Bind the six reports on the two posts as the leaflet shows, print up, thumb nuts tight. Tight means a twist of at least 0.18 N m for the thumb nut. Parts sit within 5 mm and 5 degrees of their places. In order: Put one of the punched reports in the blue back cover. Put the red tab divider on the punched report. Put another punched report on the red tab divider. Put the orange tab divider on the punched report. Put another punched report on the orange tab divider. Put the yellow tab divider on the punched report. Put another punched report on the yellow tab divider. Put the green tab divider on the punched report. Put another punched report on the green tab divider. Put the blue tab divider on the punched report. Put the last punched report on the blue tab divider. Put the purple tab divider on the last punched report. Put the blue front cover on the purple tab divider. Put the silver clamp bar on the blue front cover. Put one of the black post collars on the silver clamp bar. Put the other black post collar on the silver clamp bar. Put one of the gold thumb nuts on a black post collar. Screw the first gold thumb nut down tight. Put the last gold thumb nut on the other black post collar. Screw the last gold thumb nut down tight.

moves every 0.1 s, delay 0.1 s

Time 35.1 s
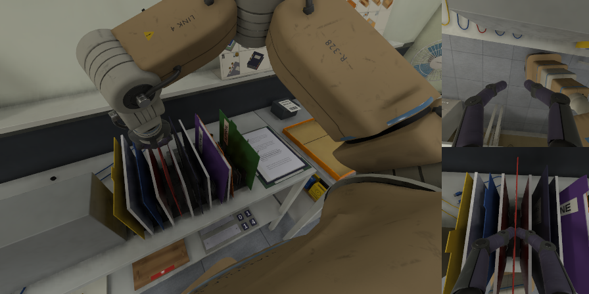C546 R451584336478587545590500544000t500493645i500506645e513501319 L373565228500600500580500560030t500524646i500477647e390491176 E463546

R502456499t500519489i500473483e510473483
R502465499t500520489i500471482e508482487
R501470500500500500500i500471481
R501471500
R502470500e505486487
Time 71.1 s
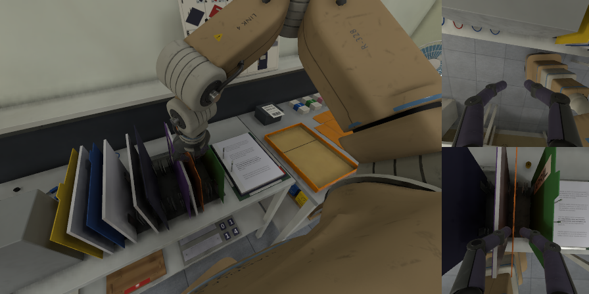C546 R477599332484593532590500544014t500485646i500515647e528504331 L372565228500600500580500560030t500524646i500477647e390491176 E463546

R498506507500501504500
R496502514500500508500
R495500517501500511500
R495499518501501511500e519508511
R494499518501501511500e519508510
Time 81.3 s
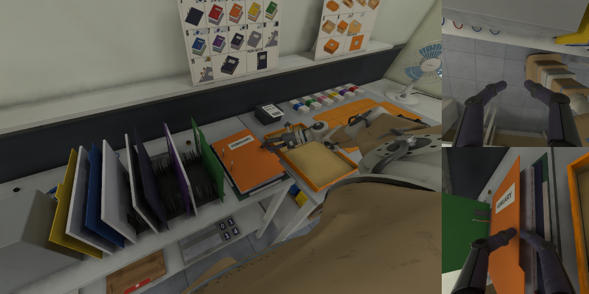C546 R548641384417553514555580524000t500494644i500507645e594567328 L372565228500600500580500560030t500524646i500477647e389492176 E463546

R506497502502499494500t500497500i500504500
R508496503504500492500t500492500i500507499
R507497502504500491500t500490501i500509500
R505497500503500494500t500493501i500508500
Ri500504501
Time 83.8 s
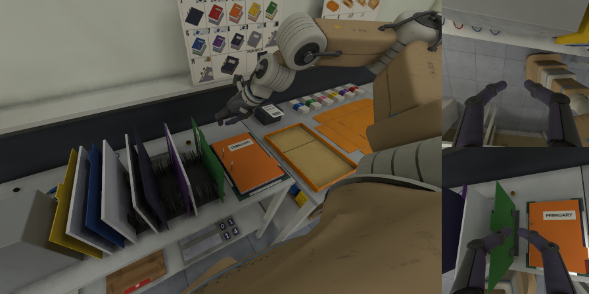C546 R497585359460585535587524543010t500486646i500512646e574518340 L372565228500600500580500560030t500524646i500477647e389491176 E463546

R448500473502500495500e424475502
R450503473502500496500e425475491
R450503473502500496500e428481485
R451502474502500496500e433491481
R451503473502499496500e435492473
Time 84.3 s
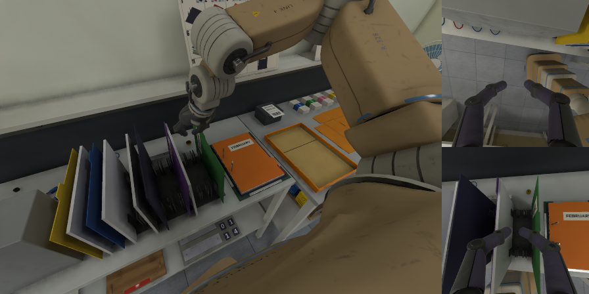C546 R469587345468586539589514543013t500485646i500514646e534507334 L372565228500600500580500560030t500524646i500477647e390492176 E463546

R456502476503499496500e444493469
R474500485e466497479
hold
hold
hold
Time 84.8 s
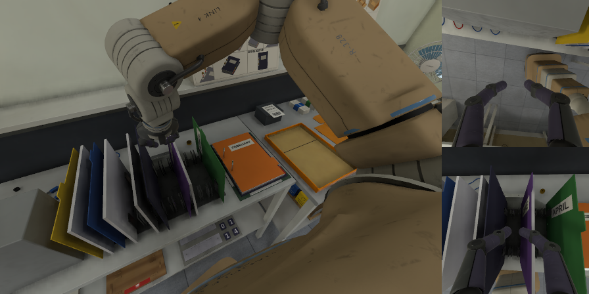C546 R455588337472587541590508544013t500485646i500514646e520504326 L373565228500600500580500560030t500524646i500477647e390491177 E463546

hold
hold
R502499500
R503500501
hold
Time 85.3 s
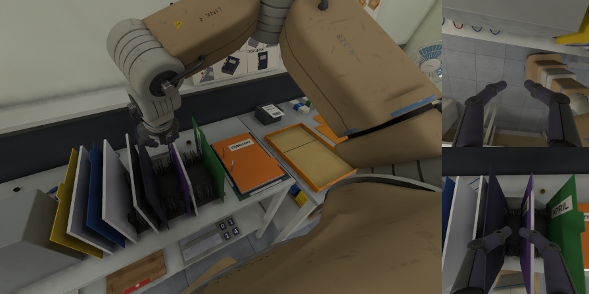C546 R455588338472587541589508544013t500485646i500514646e520505326 L373565228500600500580500560030t500524646i500477647e390492176 E463546

hold
hold
hold
B501504500
B503515500
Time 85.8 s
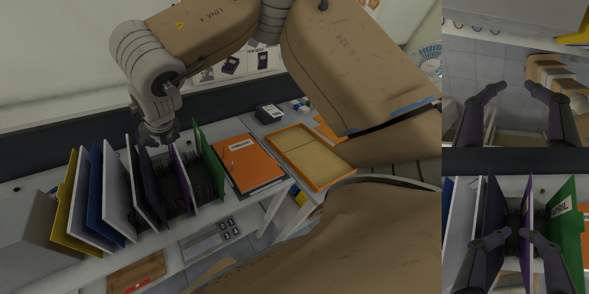C546 R455588338471587541589509544013t500485646i500514646e519505326 L372565228500600500580500560030t500524646i500477647e389492176 E463546

B506529500
B508542500
B510552501
B512556501
B512556500
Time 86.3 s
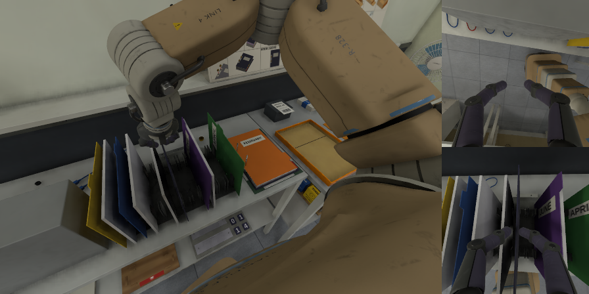C546 R454588338472587541589508544013t500485646i500514646e519505326 L372565228500600500580500560030t500524646i500477647e390492176 E463546

B510552500
B509544501
B506531501
B503515500
hold
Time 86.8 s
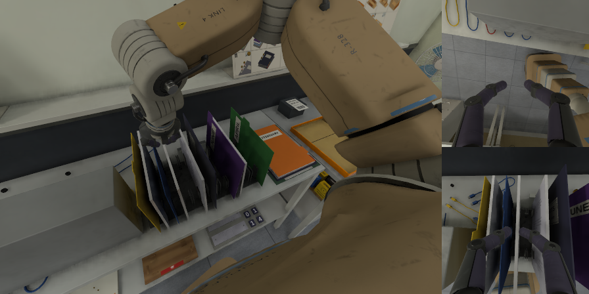C546 R456588338472587542590508544013t500485646i500514646e522505328 L374565228500600500580500560030t500524646i500477647e392491177 E463546

hold
hold
hold
hold
hold
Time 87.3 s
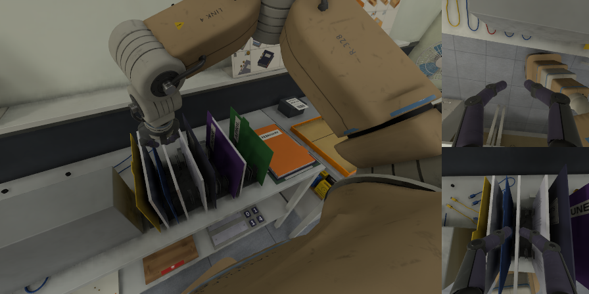C546 R455588338472587541589508544013t500485646i500514646e520505326 L372565228500600500580500560030t500524646i500477647e390492176 E463546

hold
hold
hold
R502503500
R503507500
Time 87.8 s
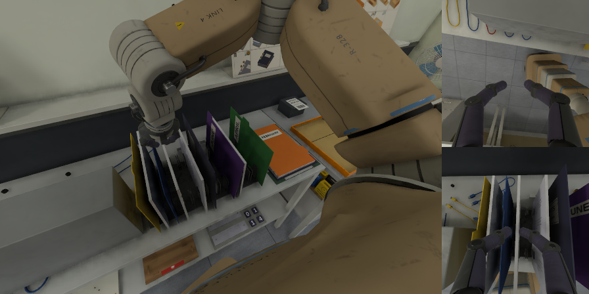C546 R455588338472586541589508544013t500485646i500514646e520505326 L373565228500600500580500560030t500524646i500477647e390491176 E463546

R503505500
hold
hold
hold
R502510500501501501500
R502520501
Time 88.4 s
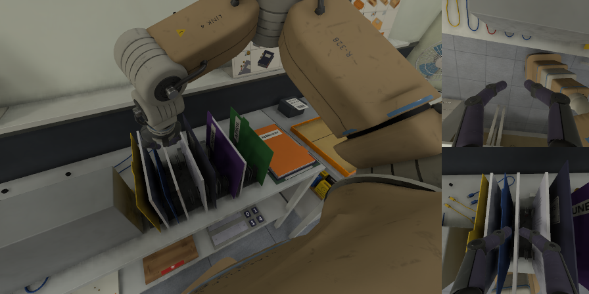C546 R455591338471586542590509544013t500485646i500514646e519507327 L373565228500600500580500560030t500524646i500477647e390492176 E463546

R502522501
R502517500t500501500i500499500
R502511499t500505498i500494498
R502506499t500501500i500499500
Rt500504498i500495498
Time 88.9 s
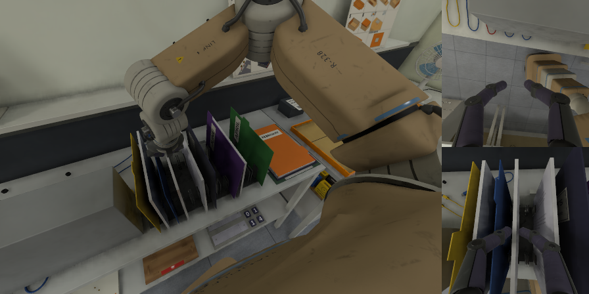C546 R455600338471586542590509543007t500488645i500511646e517513329 L373565228500600500580500560030t500524646i500477647e390492176 E463546

Rt500506498i500492497
Rt500508497i500489495
Rt500514494i500480490
Rt500520489i500472483
hold
Rt500520489i500472483
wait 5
R502491499
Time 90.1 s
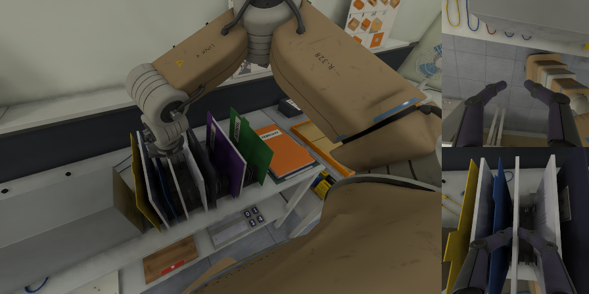C546 R455601338471586542590509543001t500491644i500508645e516513329 L373565228500600500580500560030t500524646i500477647e390492176 E463546

R501481499500500498500
R501471499501500496500
R501462499502500495500e499476485
R502454499502500496500e502467479
R502449499502500497500e506465477
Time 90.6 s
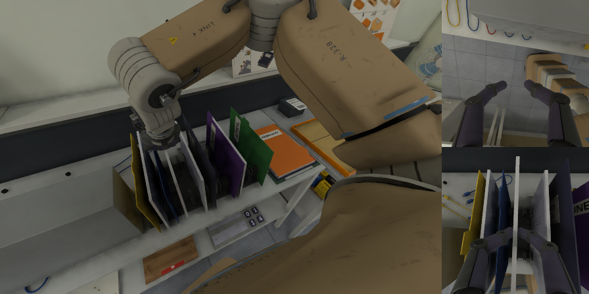C546 R455590338476587543590504543001t500491644i500508645e517505325 L373565228500600500580500560030t500524646i500477647e390492176 E463546

R502454500e508469478
R502464500e507478483
R502469500e506484487
R502470500
R502470500
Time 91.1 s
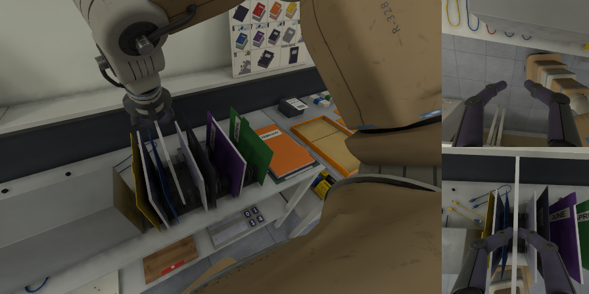C546 R456567338478587545590500544001t500491644i500508645e522489314 L373565228500600500580500560030t500524646i500477647e390491176 E463546

R501470500
R501470499e503489487
R502469499e504486482
R503469499e503487482
R502469500e501490485
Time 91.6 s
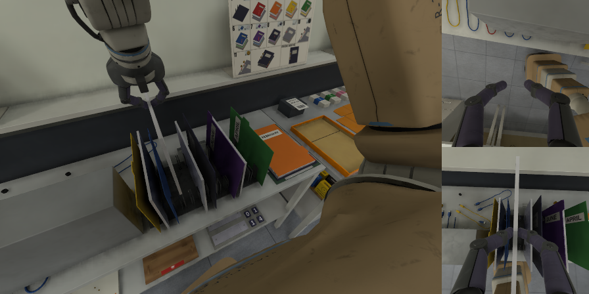C546 R456551338478587545590500543001t500491644i500508645e526482306 L373565228500600500580500560030t500524646i500477647e390491176 E463546

R502470500e499493487
R502472500e498494487
R502482500e498497491
hold
hold
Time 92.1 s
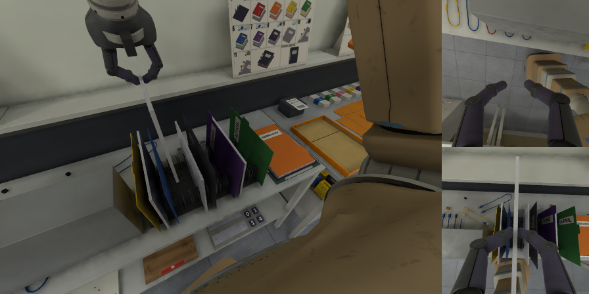C546 R456539338478587545590500543001t500491644i500508645e526479302 L373565228500600500580500560030t500524646i500477647e390492176 E463546

hold
R502498499
hold
B498493500
B496480500
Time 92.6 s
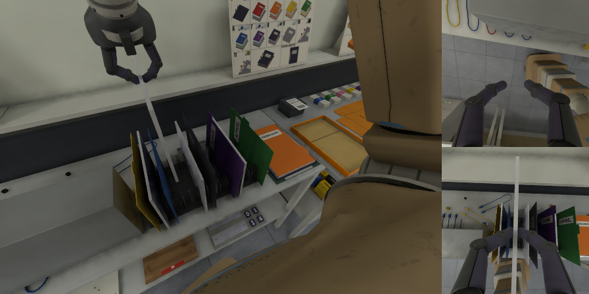C546 R456539338478587545590500543001t500491644i500508645e526479301 L373565228500600500580500560030t500524646i500477647e390491176 E463546

B493467500
B491456499
B490448499
B489445499
B489446499
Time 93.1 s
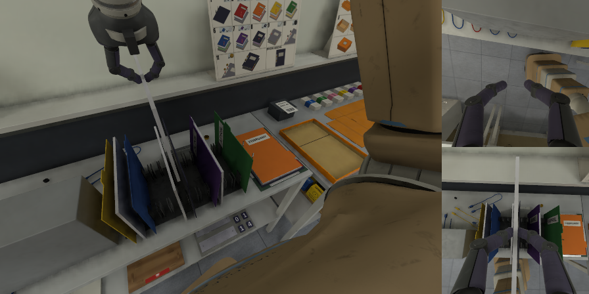C546 R456539339478587545590501543001t500491644i500509645e526479301 L373565228500600500580500560030t500524646i500477647e390491176 E463546

B489450499
B491458499
B494470499
B496483500
hold
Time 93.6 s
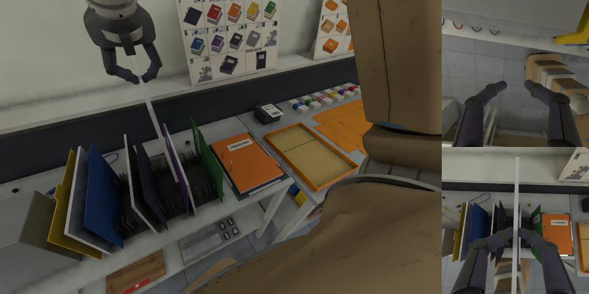C546 R455539338478587545590501543001t500491644i500509645e524479300 L372565228500600500580501560030t500524646i500477647e388491175 E463546

hold
hold
hold
hold
R526499512497500507500
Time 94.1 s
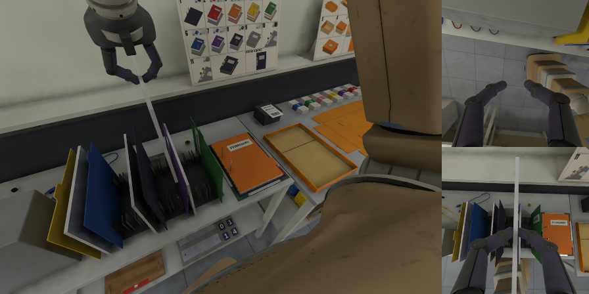C546 R456539338478587545590500543001t500491644i500509645e526479301 L373565228500600500580500560030t500524646i500477647e390492176 E463546

R545501522494500513500
R555502526493500515500
R556502526493500515500
R553501524492499515500
R551502524492499515500
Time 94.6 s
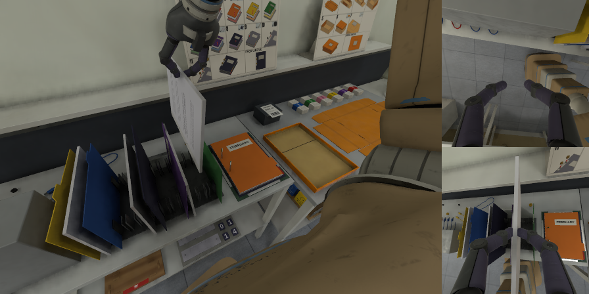C546 R481541351455583534586529542001t500491644i500509645e566488322 L372565228500600500580500560030t500524646i500477647e389492176 E463546

R551502525493500514500
R552504525493501514500
R549508522492500514500
R544514520493500514500e543559501
R537524517494500513500
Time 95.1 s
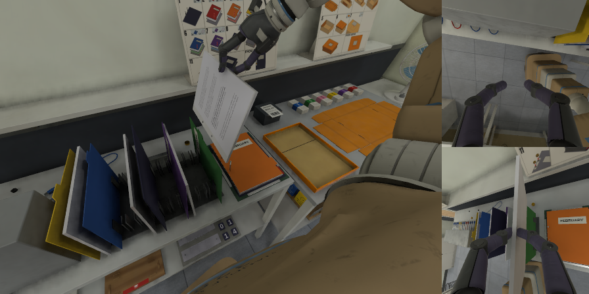C546 R506546364434571523574557537001t500491645i500508644e598516326 L372565228500600500580500560030t500524646i500477647e389492176 E463546

R530534514495500510500
R525540511495500510500
R523543510495501510500
R523544509495501510500
R523544508495500510500
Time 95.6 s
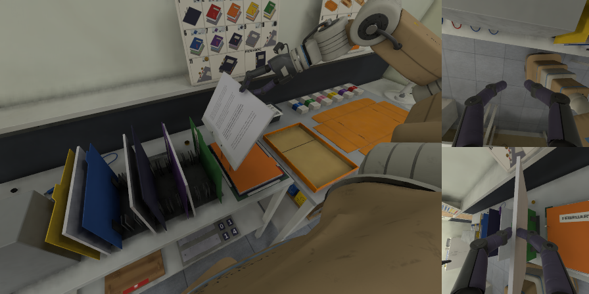C546 R520568371421559517561573530001t500490645i500508644e611541319 L372565228500600500580500560030t500524646i500477647e389491176 E463546

R520540508496500509500
R517536507497500508500
R510530503498501505500
R504521500
R501511498500500501500
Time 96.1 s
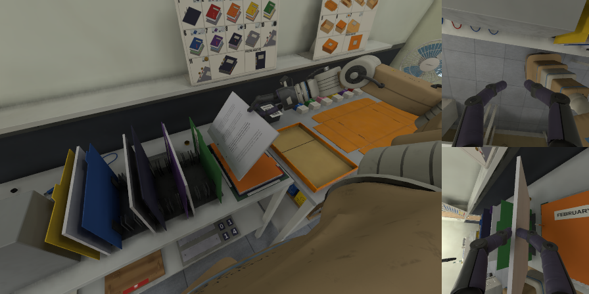C546 R526587374415551514553581526002t500490645i500508644e614548314 L372565228500600500580500560030t500524646i500477647e389491176 E463546

hold
hold
hold
hold
hold
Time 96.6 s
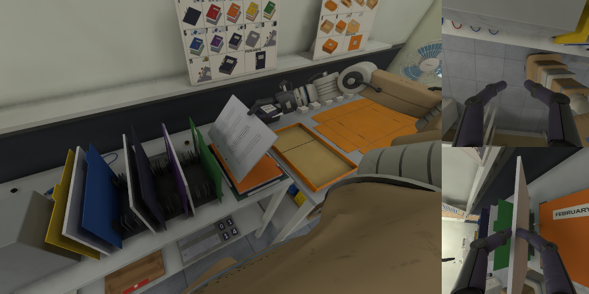C546 R527588374415551514553581526002t500490645i500508644e614548314 L372565228500600500580500560030t500524646i500477647e389491176 E463546

hold
R499497498t500521488i500473484
hold
hold
R500497498
hold
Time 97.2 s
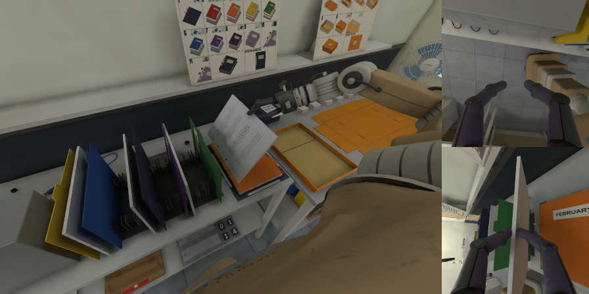C546 R526588374415551514553581526002t500490645i500508644e614548314 L372565228500600500580500560030t500524646i500477647e389491176 E463546

R502500498500500501500
R506504499501499502500e502495499
R507506499502498502500e501496498
R506505499e501497502
R507505502500500501500
